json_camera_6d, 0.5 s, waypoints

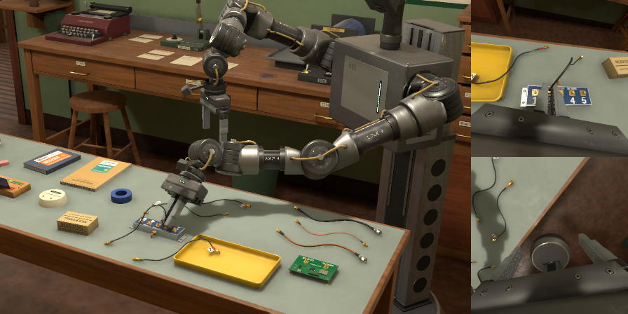R -62 -77 1924, -2 92 40, -45 -36 82, 110. L -176 165 1646, -46 85 -28, -80 -25 55, 7. Camera 849, 2 -92 -40
{"right": {"position": [-0.062, -0.077, 1.924], "rotation": [-0.895, 0.163, -0.415, -0.446, -0.364, 0.818], "gripper": 0.110}, "left": {"position": [-0.176, 0.165, 1.646], "rotation": [-0.393, -0.469, -0.791, -0.798, -0.252, 0.547], "gripper": 0.007}}

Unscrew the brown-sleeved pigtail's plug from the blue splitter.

{"right": {"position": [-0.063, -0.077, 1.923], "rotation": [-0.895, 0.163, -0.415, -0.445, -0.364, 0.818], "gripper": 0.110}, "left": {"position": [-0.176, 0.165, 1.646], "rotation": [-0.474, -0.486, -0.734, -0.692, -0.309, 0.652], "gripper": 0.022}}
